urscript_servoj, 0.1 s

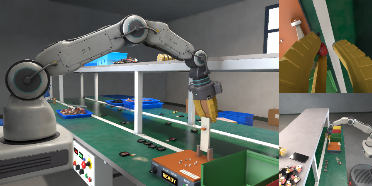R joints 12 57 58 46 78, 681 -130 206, 32 -7 -95, 95 1 32, 24. Torso joints 514. Camera -35 -685 377, 56 82 -8, 83 -56 1
servoj([0.2072, 0.9883, 1.0195, 0.8009, 1.3632])
rq_move(194)
set_torso([0.514])

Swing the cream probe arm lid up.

servoj([0.2070, 0.9983, 1.0102, 0.7878, 1.3534])
rq_move(160)
